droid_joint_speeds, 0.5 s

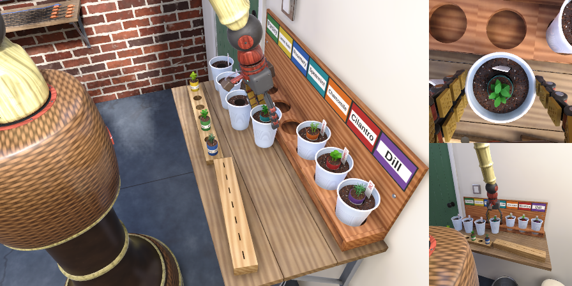R joints 18 29 37 88 14 11 -24, 628 -176 125, 26 -3 -97, -13 -99 0, 88. Torso joints 419. Base. Camera 169 -741 722, 32 64 -70, 86 -50 -6

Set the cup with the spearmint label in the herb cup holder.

[0.01, 0.01, -0.15, -0.13, -0.08, 0.27, -0.05, 0.37, 0.000, 0.000, 0.000, 0.000]
